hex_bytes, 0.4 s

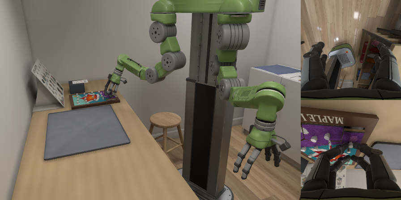R -297 545 1507, -43 87 -22, 47 1 -88, 8, tips 18 -12 147, 18 12 147, -18 7 145, -18 -8 145. L 355 504 654, 0 100 0, -91 0 -41, 126, tips 18 74 147, 18 -74 147, -18 -74 147, -18 74 147. Base. Camera 601, 0 37 93, 100 1 0

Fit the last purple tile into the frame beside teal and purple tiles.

8367FC865800800800FFF800800800800800800800800800800800800800800800800800800000800800800800800800800800800800800800800800800
